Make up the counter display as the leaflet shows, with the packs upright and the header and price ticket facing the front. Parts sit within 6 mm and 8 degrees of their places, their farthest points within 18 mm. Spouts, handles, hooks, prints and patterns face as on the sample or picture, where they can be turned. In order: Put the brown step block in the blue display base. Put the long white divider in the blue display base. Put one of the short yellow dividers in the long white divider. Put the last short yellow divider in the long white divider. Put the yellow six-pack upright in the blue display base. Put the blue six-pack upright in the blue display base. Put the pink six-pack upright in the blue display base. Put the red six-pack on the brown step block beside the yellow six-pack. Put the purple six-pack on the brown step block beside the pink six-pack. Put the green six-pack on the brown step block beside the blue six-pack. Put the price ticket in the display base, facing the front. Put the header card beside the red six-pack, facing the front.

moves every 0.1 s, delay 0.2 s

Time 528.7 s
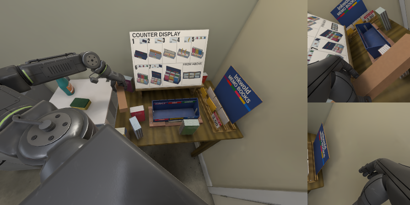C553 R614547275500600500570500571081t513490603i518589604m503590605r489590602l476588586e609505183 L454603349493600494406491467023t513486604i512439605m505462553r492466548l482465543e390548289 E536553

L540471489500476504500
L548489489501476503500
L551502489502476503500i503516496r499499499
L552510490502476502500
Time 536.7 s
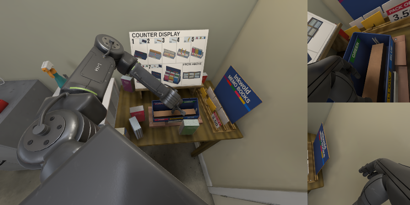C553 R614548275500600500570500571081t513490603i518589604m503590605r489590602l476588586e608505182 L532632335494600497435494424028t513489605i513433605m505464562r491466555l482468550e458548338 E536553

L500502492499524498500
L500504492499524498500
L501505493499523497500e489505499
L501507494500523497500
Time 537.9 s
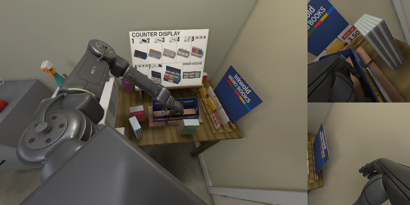C553 R614547275500600500570500571081t513490603i518589604m503590605r489590602l476588586e608505182 L533640330500600500401500490028t513489605i513433605m505464562r491466555l482468550e450552337 E536553

L499507507504500500500
L499502509505500500500
L499500510506500500500
L498500510506500501500
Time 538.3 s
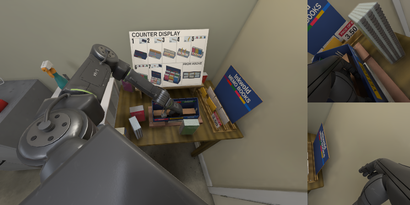C553 R614547275500600500570500571081t513490603i518589604m503590605r489590602l476588586e608505182 L533644332500600504400500491028t513489605i513433605m505464562r491466555l482468550e451556337 E536553

L498500510506500501500
L498499508505500500500
L499499504503500500500
hold
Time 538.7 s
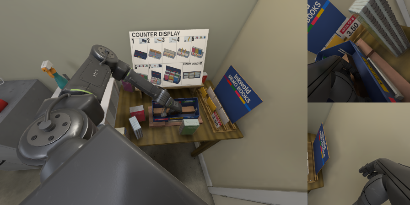C553 R614547275500600500570500571081t513490603i518589604m503590605r489590602l476588586e608505182 L533645336499599511400500491028t513489605i513433605m505464562r491466555l482468550e450556337 E536553

hold
Lt499500500
hold
hold
L500499499
hold
Lt499499500
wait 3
Ri501500500r500493501l500499501
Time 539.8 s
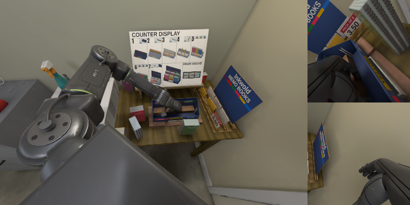C553 R614547275500600500570500571081t513490603i518589604m503590605r489590602l476588586e608505182 L533644337499599512400500491028t513489605i513433605m505464562r491466555l482468550e450557337 E536553

Rm501500500r500468497l501483506
Ri502500500m502500500r501447475l505456499
Rr502456458l506448476
Rr501478462l504466460
Rr501496480l501490469
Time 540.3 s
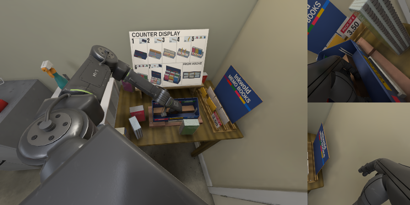C553 R614547275500600500570500571081t513490603i519589604m505590605r491544588l480554590e608505182 L533644337499599512400500491028t513489605i513433605m505464562r491466555l482468550e450557337 E536553

Rl500501485
Rl500500496
Rr500500496l500500497e498495501
Re494490501 Lt499500499
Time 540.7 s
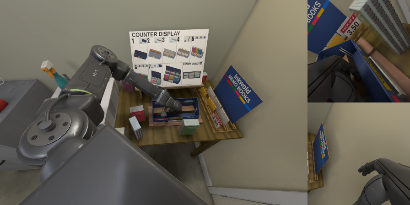C553 R614547275500600500570500571081t513489603i520589604m505590605r492533559l482533552e608505182 L533644337499599512400500491028t513489605i513433605m505464562r491466555l482468550e450557337 E536553

Ri500499500e489485500
R498507497502500502500t500506501i500491501m500494500 L499494498
R497518495505499505500t500511501i500486501m500488500 L499483495t499500500
R497533492508498509500t500512501i500486500m500488500 L499472492
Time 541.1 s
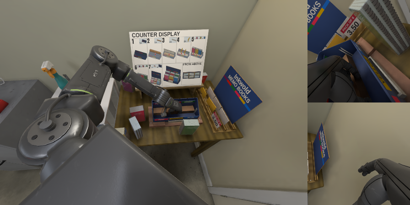C553 R614548275500600500570500571081t513490603i520588605m505589605r492533555l482533550e606503182 L533645337499599512400500491028t513489604i513433605m505464562r491466555l482468550e450557337 E536553

R496546489511497513500t500512500i500488500m500488500 L499465490500499500500t500500501
R495556487514497516500t500512500i500488500m500488500 L487464492499496500500
R494561486515497518500t500512500i500495500m500488500 L469466496497490499500
R493563486515497518500t500505500i500495500m500493500 L451469499494485499500e439493483
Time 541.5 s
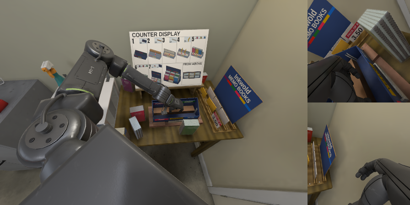C553 R612559272488599510568501573055t513505605i520570605m505574605r492533555l482533550e610510176 L533635335499599512400500490028t512489604i513433605m505464562r491466555l482468550e448552337 E536553

R491563487515496518500t500504500i500496500m500495500 L441471502492483498500
R490564489515497518500t500503500m500497500e488622475 L436472504491482498500
R490565491515498517500t500504500e473612479 L435473504491482498500e426503456
R491563501511502514500t500504499i500497499m500497499e477575491 L435475504492483499500
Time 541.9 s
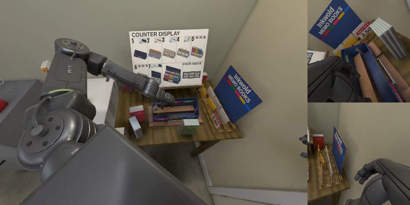C553 R610581269466591526565502576038t513513605i520563605m505564605r492533555l482533550e615542165 L517624334500600506404501473028t512489605i513433605m505464562r491466555l482468550e430548332 E536553

R490558516505508508500t501513498i500494499m500493498r500501498l501500498e490547508 L435477504494484499500
R490545531498513502500t500501500i500501500m501500500r500501500l501500500e502543532 L434478505496486500500
R491530542493516496500m500502501r500500501e506550554 L434480506497489501500
R492517548489517492500e506551571 L433482506499491501500
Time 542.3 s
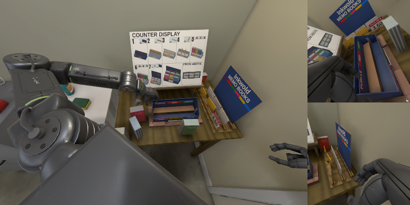C553 R607602271454581537567504574024t513522604i520558605m505559604r492534554l482533549e609573161 L495616336502600498411501455028t512489605i513433605m505464562r491466555l482468550e405551315 E536553

R493508550488518490500l500500501e508539580 L433483507501493502500
R493504546488517490500e514513578 L437484506502495502500
R492502541489515491500t500499500e526478569 L444485505502496502500
R493502536490513492500e534445563 L451486504502497501500
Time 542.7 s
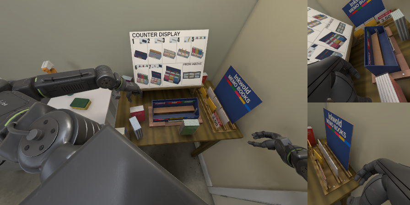C553 R604610287468588534581507559032t513517604i520562605m505562605r492534556l482533550e610589182 L473609337501600497416500445028t512489605i513433605m505464562r491466555l482468550e390556290 E536553

R496504533490512493500e534423562 L460487503
R499505531490513493500e523415568 L468488502501499501500
R500505531490513492500e508418573 L476489501
R500506536488515491500e490424583 L484493500
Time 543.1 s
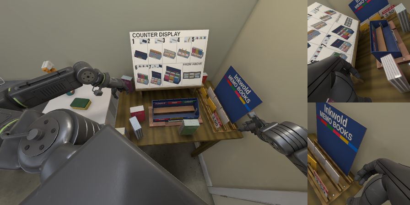C553 R601612301481594527589505545032t513517604i520562605m505562605r492534556l482533550e620577206 L457605339501600500418500443028t512489605i513433605m505464562r491466555l482468550e386559274 E536553

R500507542487516490500e472436589 Le499500495
R501509548486517489500e456452591
R502512553487517489500e444472586
R505518554489515490500e438492576
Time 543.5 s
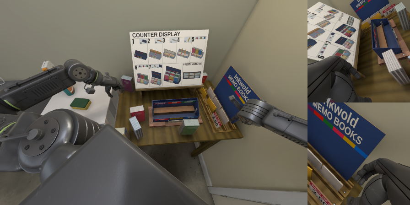C553 R601615314494599516596501528032t513517604i520562605m505562605r492534556l482533550e618551233 L451602339500600500418500443028t512489605i513433605m505464562r491466555l482468550e386559269 E536553

R508524551492511493500e441515562
R508527537495507495500
R506527521
R504520507 L501498498
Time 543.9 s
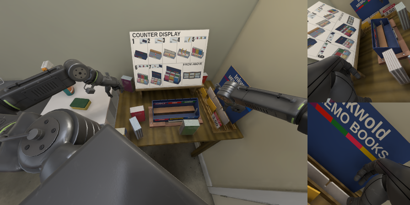C553 R604622332507600503599493511033t513517604i520562605m505562605r492534556l482533550e599545259 L452602339500600500418500443028t512489605i513433605m505464562r491466555l482468550e386559268 E536553

hold
hold
R499502498
hold
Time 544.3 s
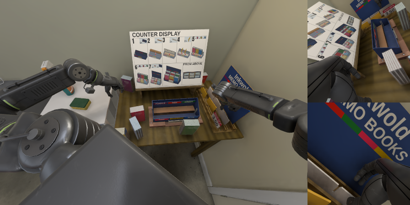C553 R605627335509600501599491509033t513517604i520562605m505562605r492534556l482533550e591552265 L452602339500600500418500443028t512489605i513433605m505464562r491466555l482468550e386559268 E536553

hold
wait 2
R501500498 L501499498
R502500498
hold
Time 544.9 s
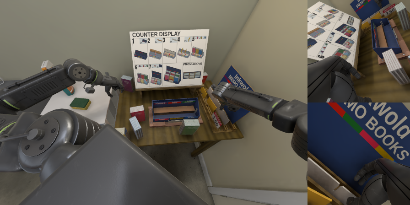C553 R605628335509600501599491510033t513517604i520562605m505562605r492534556l482533550e591553265 L452602339500600500418500443028t512489605i513433605m505464562r491466555l482468550e386559269 E536553

hold
hold
R500507498t500502500i500499500m500498500
R500515497499500500500t500505500i500496500m500495500
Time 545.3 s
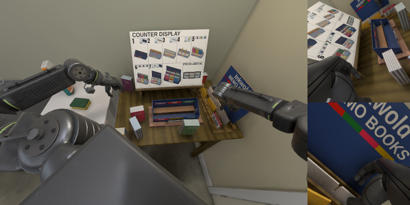C553 R605628335509600501599491510033t513517604i520562605m505562605r492534556l482533550e591553265 L452602339500600500418500443028t512489605i513433605m505464562r491466555l482468550e386559269 E536553

R499521498m500495500
R500521498t500504500i500496500m500495500
R500515499t500504500i500496500m500495500
Rt500504500i500496500m500495500
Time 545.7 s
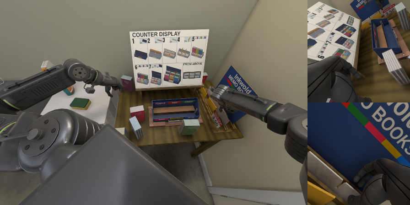C553 R605633335508600500599492510024t513521604i520558605m505557605r492534556l482533550e590556265 L452602339500600500418500443028t512489605i513433605m505464562r491466555l482468550e386559269 E536553

Rt500504500i500496500m500495500
Rt500504500i500496500m500495500
Rt500504500i500496500m500495500
Rt500504500i500496500m500494500
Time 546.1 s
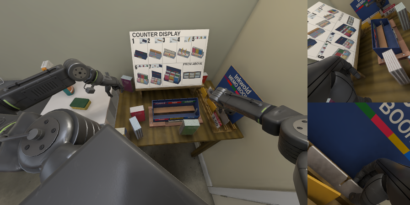C553 R605636335509600500599491510014t513526604i520554605m505551605r492534556l482533550e589559266 L452602339500600500418500443028t512489605i513433605m505464562r491466555l482468550e386559269 E536553

Rt500504500i500496500m500494500
Rt500504500i500495500m500495500
Rt500504500i500495500
Rt499500500i500495500m500499499
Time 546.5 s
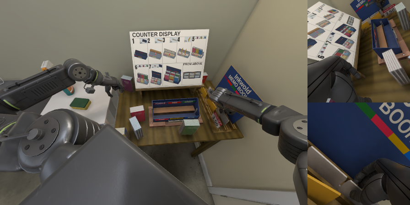C553 R605636335509600500599491510004t513530604i520549605m505544606r492534556l482533550e589559266 L452602339500600500418500443028t512489605i513433605m505464562r491466555l482468550e386559269 E536553

Rt500502500i500498500m500497499
Rt501514494i499495497m499491495r500500498l500500499
Rt503527487i497490494m499486492l500500498
Rt505533480i496486492m498483488r500500497
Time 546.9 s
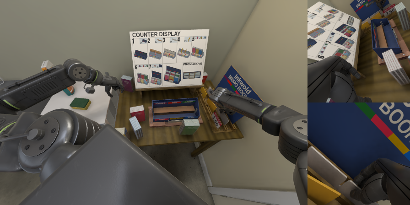C553 R605636335509600500599491510000t513531605i520544605m505544606r492534556l482533550e589559266 L452602339500600500418500443028t512489605i513433605m505464562r491466555l482468550e386559269 E536553

Rt505532482l501499496
Rt505531482m499482489r500500499l501499497
hold
Rm498483489
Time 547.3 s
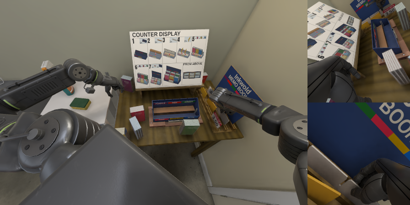C553 R605636335509600500599491510000t513533604i521543604m505543605r492533553l482533547e589559266 L452602339500600500418500443028t512489605i513433605m505464562r491466555l482468550e386559269 E536553

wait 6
R500490498
R500480498
R500470496501499500500e510477496
R500465493501497500500e514472493
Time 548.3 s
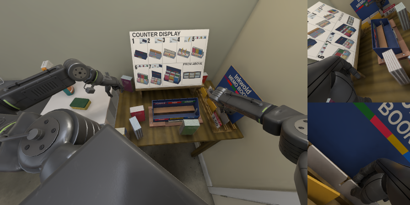C553 R605635335509600500599491510000t513533604i522543604m505543606r492533553l483532546e589558265 L452602339500600500418500443028t512489605i513433605m505464562r491466555l482468550e386559269 E536553

R499459483501492500500e524461482
R497454472501487500500e529449474
R494452463501482501500e530440465
R490453459501479501500
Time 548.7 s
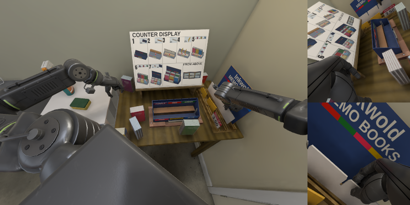C553 R605623332509600502598491515000t513533604i522543604m505543606r492533553l483532546e595549262 L452602339500600500418500443028t512489605i513433605m505464562r491466555l482468550e386559268 E536553

R485456461501478501500
R480458465501477500500
R474461473501477500500
R468465480501477499500e506472474
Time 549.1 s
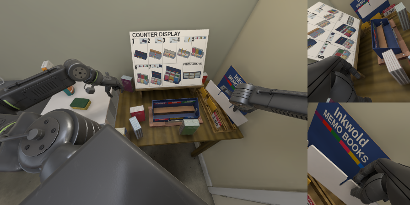C553 R601607320508600506592490539000t513533604i522543604m505543606r492533553l483532546e605530250 L452602339500600500418500443028t512489605i513433605m505464562r491466555l482468550e386559269 E536553

R462471490501477499500e499477486
R458477498500476499500e495482495
R456484508500476499500e494492504
R456491515500476499500e492500512
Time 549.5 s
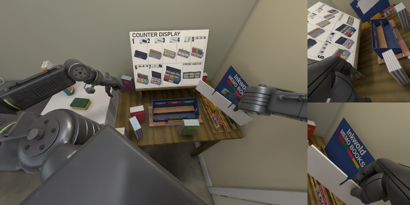C553 R590595314507599510578488562000t513533604i522543604m505543606r492533553l483532546e608520240 L452602339500600500418500443028t512489605i513433605m505464562r491466555l482468550e386559269 E536553

R458497520500477499500
R460502524500477499500
R462507526500477498500
R464510527500477498500e485509524
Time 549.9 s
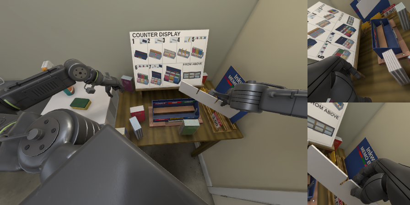C553 R575592319506599511557487581000t513533604i522543604m505543606r492533553l483532546e606518243 L452602339500600500418500443028t512489605i513433605m505464562r491466555l482468550e386559269 E536553

R467514527499477498500e485511524
R470517527499477499500
R472521526500476499500e492526520
R476524525500476499500e497536517
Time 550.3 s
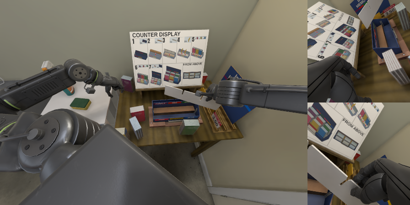C553 R562596328506599511532488594000t513533604i522543604m505543606r492533553l483532546e601521251 L452602339500600500418500443028t512489605i513433605m505464562r491466555l482468550e386559269 E536553

R480528521500477499500e501541513
R485530517500479499500e502542510
R491529510501483500500
R496524505501487500500
